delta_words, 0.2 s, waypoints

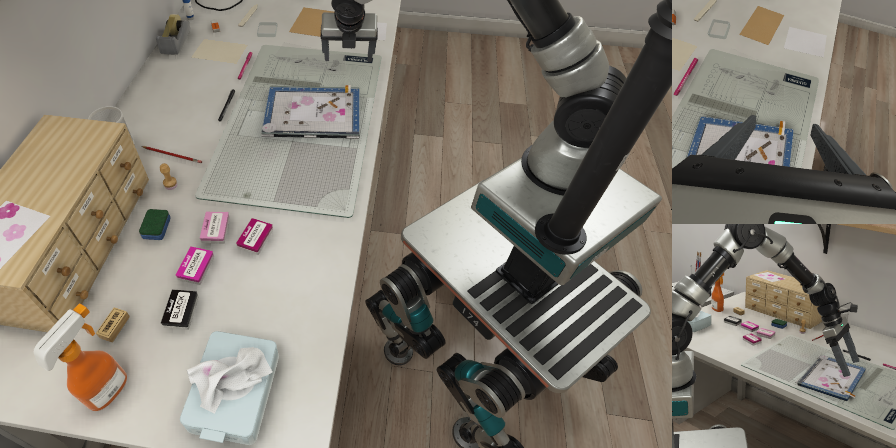R 32 766 1173, 1 87 50, 100 1 -3, 102. Camera 900, 0 79 62, 100 0 0

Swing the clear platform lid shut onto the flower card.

R up 7 near 1 tipaway 0
